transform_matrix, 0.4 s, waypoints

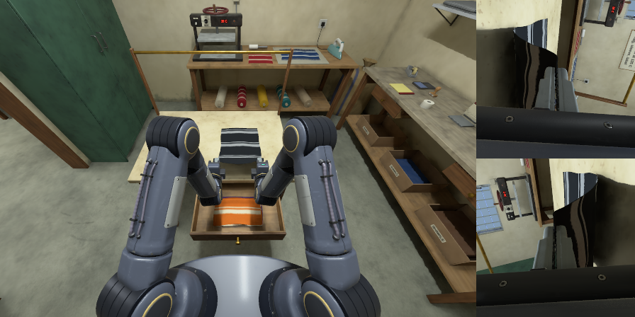R 576 -100 954, 96 0 -28, -28 0 -96, 2. L 576 99 953, 96 0 -28, 28 0 96, 2. Base. Head 0 50. Camera 51 0 1600, 64 0 -77, 0 -100 0
right matrix: 0.001 -0.281 0.960 0.576 -1.000 0.000 0.001 -0.100 0.000 -0.960 -0.281 0.954; gripper: 0.002
left matrix: -0.001 0.279 0.960 0.576 1.000 0.000 0.001 0.099 0.001 0.960 -0.279 0.953; gripper: 0.002
base: 0.000 0.000 0.000
head: 0.000 0.872

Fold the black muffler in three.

right matrix: 0.000 -0.288 0.958 0.586 -1.000 0.000 0.000 -0.100 0.000 -0.958 -0.288 1.014; gripper: 0.000
left matrix: -0.001 0.280 0.960 0.586 1.000 -0.001 0.001 0.099 0.001 0.960 -0.280 1.013; gripper: 0.000
base: 0.001 0.000 0.000
head: 0.002 0.871
